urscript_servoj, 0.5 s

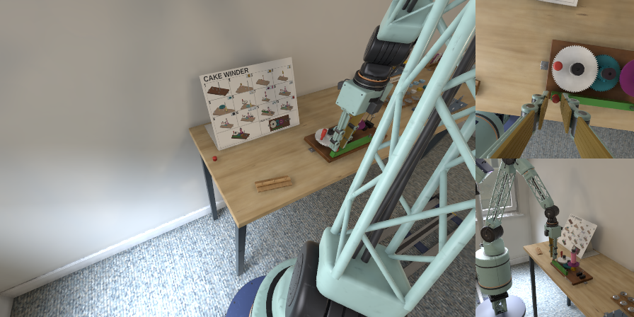R joints 51 20 128 1 31 -50, 381 -426 87, 1 0 -100, -1 -100 0, 28. Torso joints 29. Base. Camera 51 173 608, 61 -31 -73, -46 -89 0
servoj([0.8845, 0.3494, 2.2387, 0.0095, 0.5495, -0.8776])
rq_move(215)
set_torso([0.029])
set_base([0.000, 0.000, 0.0000])

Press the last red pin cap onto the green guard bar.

servoj([0.7129, 0.2768, 2.2758, 0.0054, 0.5895, -0.6780])
rq_move(200)
set_base([0.000, 0.000, 0.0002])
